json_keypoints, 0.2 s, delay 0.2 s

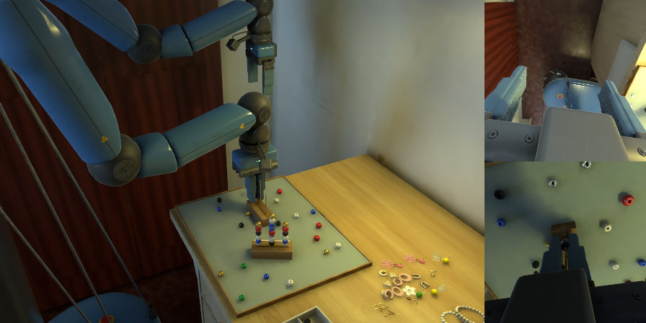R 493 -110 53, 0 0 -100, 100 5 0, 11. L 645 204 197, 0 0 -100, 0 -100 0, 94. Base. Camera 141 -957 695, 30 80 -51, 93 -37 -3
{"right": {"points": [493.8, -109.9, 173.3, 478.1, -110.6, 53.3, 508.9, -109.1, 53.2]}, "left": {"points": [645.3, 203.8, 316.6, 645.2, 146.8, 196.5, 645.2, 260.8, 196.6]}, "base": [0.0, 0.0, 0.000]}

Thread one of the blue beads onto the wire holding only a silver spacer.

{"right": {"points": [493.9, -109.9, 173.4, 470.6, -110.9, 53.5, 516.3, -108.7, 53.3]}}
